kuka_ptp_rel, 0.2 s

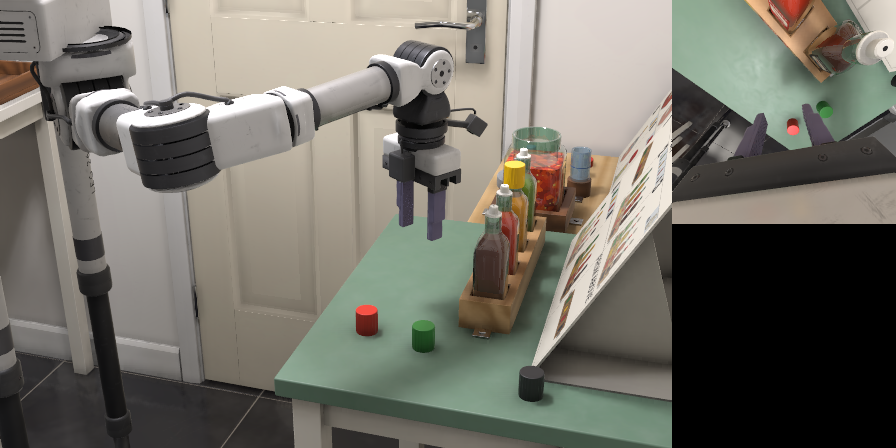R joints 55 97 -84 108 -81 93 4, 715 -3 136, -1 0 -100, 76 -65 -1, 50. Torso joints 584. Base. Camera 892 -1272 712, -21 89 -41, 98 22 -3

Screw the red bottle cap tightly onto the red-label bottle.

PTP_REL {A1 5.61, A2 -3.31, A3 -0.11, A4 5.18, A5 -3.07, A6 0.33, A7 -22.00}
SET_torso({t1 0.9})
